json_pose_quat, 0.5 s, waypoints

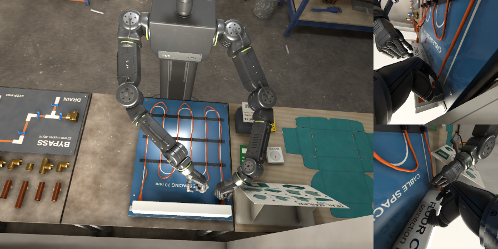R 685 107 86, 71 0 -71, 0 100 0, 14, tips 14 21 91, 14 58 92, 6 37 62, -8 33 55, -18 33 50. L 696 222 37, 62 -1 -78, 1 100 0, 0, tips 15 -30 90, 16 -44 91, 6 -38 53, -8 -36 47, -19 -35 43. Base. Camera 915 -16 1137, -46 6 -89, -3 100 9
{"right": {"position": [0.685, 0.107, 0.086], "rotation": [0.384, -0.001, 0.923, -0.002], "gripper": 0.014, "thumb": [0.014, 0.021, 0.091], "index": [0.014, 0.058, 0.092], "middle": [0.006, 0.037, 0.062], "ring": [-0.008, 0.033, 0.055], "little": [-0.018, 0.033, 0.050]}, "left": {"position": [0.696, 0.222, 0.037], "rotation": [0.328, 0.003, 0.945, -0.003], "gripper": 0.000, "thumb": [0.015, -0.030, 0.090], "index": [0.016, -0.044, 0.091], "middle": [0.006, -0.038, 0.053], "ring": [-0.008, -0.036, 0.047], "little": [-0.019, -0.035, 0.043]}, "base": [0.000, 0.000, 0.000]}

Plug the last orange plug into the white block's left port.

{"right": {"position": [0.687, 0.107, 0.085], "rotation": [0.383, -0.001, 0.924, -0.002], "index": [0.014, 0.058, 0.091], "middle": [0.005, 0.037, 0.061], "ring": [-0.009, 0.034, 0.055], "little": [-0.017, 0.032, 0.050]}, "left": {"position": [0.705, 0.223, 0.039], "rotation": [0.330, 0.002, 0.944, -0.002], "thumb": [0.016, -0.040, 0.086], "index": [0.018, -0.035, 0.087], "little": [-0.018, -0.035, 0.043]}}
